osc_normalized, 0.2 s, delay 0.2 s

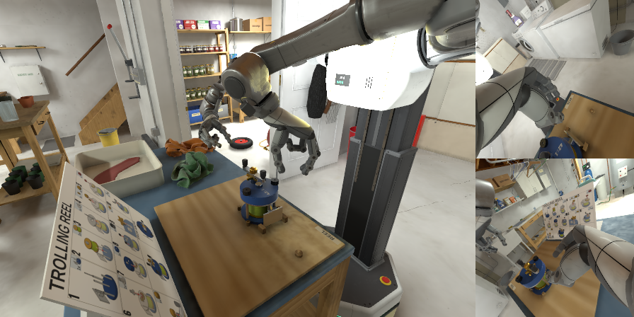R 573 -145 207, -32 83 -47, 93 36 -1, 21, tips 14 24 134, 16 77 135, 6 47 80, -11 44 71. L 533 186 243, -1 0 -100, 88 -48 -1, 36, tips 14 -25 134, 25 -77 136, 7 -77 135, -11 -43 71. Base. Camera 852 558 498, -39 -82 -43, -89 45 -4

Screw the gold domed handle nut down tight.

done
